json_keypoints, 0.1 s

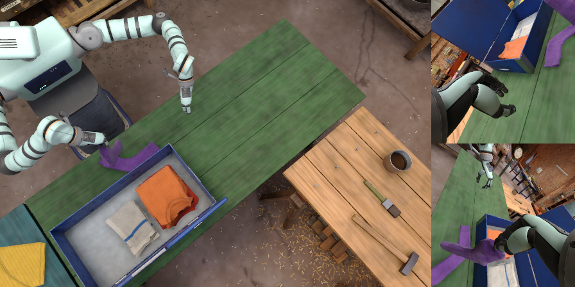R 552 16 322, 0 0 -100, 62 78 0, 0, tips 12 32 105, 17 41 105, 3 39 106. L 573 373 192, 0 0 -100, -85 52 0, 28, tips 13 -19 104, 18 -60 106, 4 -60 106. Base. Camera 1084 82 1470, -23 21 -95, 63 77 2
{"right": {"points": [552.5, 16.5, 442.4, 546.2, 8.2, 322.5, 558.7, 23.8, 322.4], "thumb": [12.2, 31.8, 104.9], "index": [17.0, 40.9, 105.1], "middle": [3.4, 39.0, 105.6]}, "left": {"points": [573.1, 373.1, 312.2, 552.2, 385.9, 192.2, 593.5, 360.7, 192.1], "thumb": [12.6, -18.8, 104.5], "index": [17.5, -59.6, 105.8], "middle": [3.7, -60.0, 105.7]}, "base": [0.0, 0.0, 0.000]}

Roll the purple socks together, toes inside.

{"right": {"points": [553.0, 39.8, 441.6, 547.5, 31.6, 321.6, 559.8, 47.4, 321.6], "thumb": [15.8, 55.3, 94.3], "index": [16.2, 26.0, 98.5], "middle": [4.4, 31.7, 101.2]}, "left": {"points": [573.1, 373.0, 312.2, 552.1, 385.9, 192.3, 593.6, 360.6, 192.1], "thumb": [12.5, -19.0, 104.5], "index": [17.5, -59.7, 105.9]}, "base": [0.0, 0.1, 0.000]}
